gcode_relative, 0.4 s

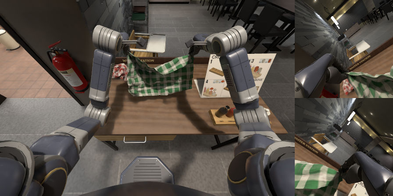R 628 -233 1133, 37 0 -93, 93 0 37, 0, tips 14 38 124, 24 46 124, 6 49 125, -10 43 56, -22 42 51. L 630 107 1138, 38 0 -92, -92 0 -38, 0, tips 13 -39 125, 24 -47 125, 6 -50 126, -10 -43 56, -22 -42 51. Base. Head 0 54. Camera 115 0 1450, 58 0 -82, 0 -100 0

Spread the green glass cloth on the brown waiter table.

T1 G91 G1 X-4.1 Y-0.6 Z2.1 A0.0 B-0.2 C0.0 S0.0
T2 G91 G1 X-4.1 Y-0.6 Z2.3 A0.0 B-0.2 C0.0 S0.0
M100 (base) -0.7 -0.1 0.0
